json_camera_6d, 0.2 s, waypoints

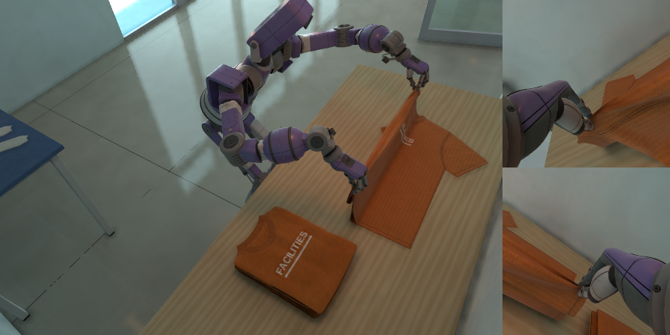R 355 61 1179, 29 73 62, 78 21 -60, 1, tips 16 35 125, 21 51 126, 8 52 126, -12 47 122. L 703 -340 1490, 28 73 62, -77 -21 60, 1, tips 15 -35 125, 22 -52 126, 2 -51 126, -13 -47 122. Base. Camera 1134, -10 -66 -74
{"right": {"position": [0.355, 0.061, 1.179], "rotation": [0.562, -0.654, 0.506, 0.776, 0.206, -0.596], "gripper": 0.001, "thumb": [0.016, 0.035, 0.125], "index": [0.021, 0.051, 0.126], "middle": [0.008, 0.052, 0.126], "ring": [-0.012, 0.047, 0.122]}, "left": {"position": [0.703, -0.340, 1.490], "rotation": [-0.568, 0.650, -0.505, -0.773, -0.211, 0.598], "gripper": 0.001, "thumb": [0.015, -0.035, 0.125], "index": [0.022, -0.052, 0.126], "middle": [0.002, -0.051, 0.126], "ring": [-0.013, -0.047, 0.122]}, "base": [0.000, 0.000, 0.000]}

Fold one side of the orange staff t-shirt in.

{"right": {"position": [0.372, 0.054, 1.150], "rotation": [0.562, -0.652, 0.508, 0.765, 0.177, -0.619], "gripper": 0.000, "thumb": [0.021, 0.079, 0.102], "index": [0.018, 0.025, 0.112], "middle": [0.005, 0.039, 0.119], "ring": [-0.012, 0.047, 0.122]}, "left": {"position": [0.719, -0.349, 1.460], "rotation": [-0.567, 0.654, -0.501, -0.762, -0.186, 0.620], "gripper": 0.000, "thumb": [0.021, -0.079, 0.102], "index": [0.019, -0.025, 0.113], "middle": [0.005, -0.040, 0.119], "ring": [-0.012, -0.047, 0.122]}, "base": [0.000, 0.000, 0.000]}
